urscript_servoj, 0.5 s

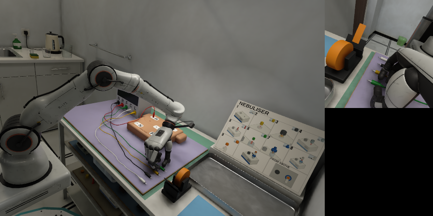R joints 23 43 77 -68 120 131, 494 -339 815, -11 -30 -95, -99 5 10, 7, tips 24 46 155, 25 88 157, 9 61 105, -14 57 94, -30 55 84. Torso joints 400. Base. Camera -98 -721 1424, 74 54 -39, 64 -75 16
servoj([0.3969, 0.7579, 1.3497, -1.1868, 2.0860, 2.2818])
rq_move(242)
set_thumb([0.024, 0.046, 0.155])
set_index([0.025, 0.088, 0.157])
set_middle([0.009, 0.061, 0.105])
set_ring([-0.014, 0.057, 0.094])
set_little([-0.030, 0.055, 0.084])
set_torso([0.400])
set_base([0.000, 0.000, 0.0000])

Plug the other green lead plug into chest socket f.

servoj([0.3969, 0.7680, 1.3529, -1.1746, 2.0666, 2.2984])
rq_move(243)
set_index([0.025, 0.087, 0.157])
set_middle([0.009, 0.061, 0.106])
set_ring([-0.014, 0.057, 0.093])
set_base([0.000, 0.000, 0.0003])
